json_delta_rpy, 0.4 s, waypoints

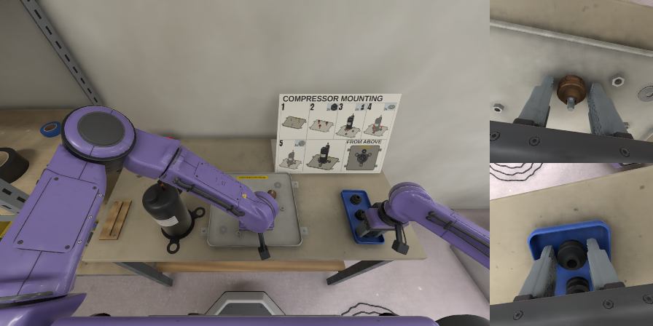R 352 -394 16, 0 0 -100, 0 100 0, 40. L 370 -32 19, 20 0 -98, 0 100 0, 45. Base. Head 0 52. Camera 125 0 665, 62 0 -79, 0 -100 0

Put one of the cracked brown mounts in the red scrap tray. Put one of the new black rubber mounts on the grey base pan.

{"right": {"position": {"x": 0.8, "y": -0.2, "z": 0.0}, "rotation": {"roll": 0.1, "pitch": -0.1, "yaw": 0.0}, "grip": 0.29}, "left": {"position": {"x": -0.3, "y": -0.2, "z": -0.3}, "rotation": {"roll": 0.0, "pitch": -0.5, "yaw": 0.0}, "grip": 0.29}, "head": {"pan": 0.2, "tilt": -0.2}}
